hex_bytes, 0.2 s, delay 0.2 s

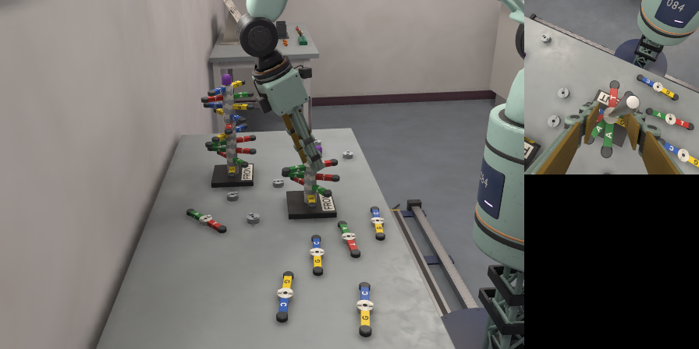R 99 505 1205, 35 93 11, 31 0 -95, 50. Camera 645, -2 41 91, 100 4 0

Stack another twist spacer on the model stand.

9917C576D8188017C4B75
